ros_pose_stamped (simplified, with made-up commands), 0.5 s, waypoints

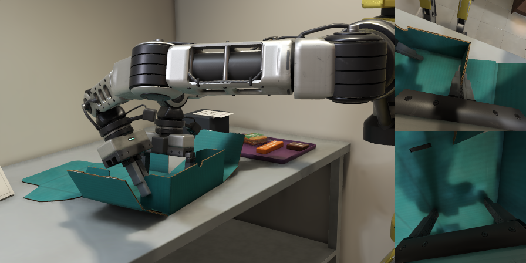R 506 47 17, -1 20 -98, -100 -2 0, 106. L 476 158 48, -50 0 -87, -1 100 0, 2. Base. Camera -148 971 406, 51 -83 -23, -86 -52 -3
right_pose: {position: {x: 0.5064, y: 0.0473, z: 0.0170}, orientation: {x: -0.710, y: 0.697, z: 0.071, w: 0.068}}
right_gripper: {position: 0.1059}
left_pose: {position: {x: 0.4761, y: 0.1583, z: 0.0478}, orientation: {x: 0.005, y: -0.966, z: 0.000, w: 0.259}}
left_gripper: {position: 0.0025}
base: {forward: 0.0000, left: 0.0000, turn_left: 0.000}

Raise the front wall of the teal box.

right_pose: {position: {x: 0.4711, y: 0.0577, z: 0.1090}, orientation: {x: -0.696, y: 0.685, z: 0.153, w: 0.151}}
right_gripper: {position: 0.0497}
left_pose: {position: {x: 0.4773, y: 0.1572, z: 0.0451}, orientation: {x: 0.009, y: -0.967, z: 0.001, w: 0.255}}
left_gripper: {position: 0.0000}
